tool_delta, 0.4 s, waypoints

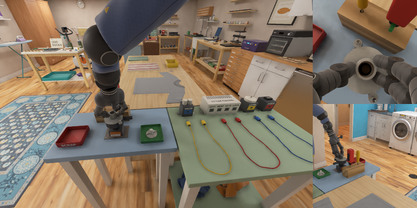R -211 365 468, -23 89 39, 85 -1 53, 23, tips 0 -23 176, 15 21 177, -15 22 178. Base. Camera 501, 0 56 83, 100 0 0

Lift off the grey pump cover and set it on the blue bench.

R521519460500499501485t500511496i500492497m500491497 B500500500
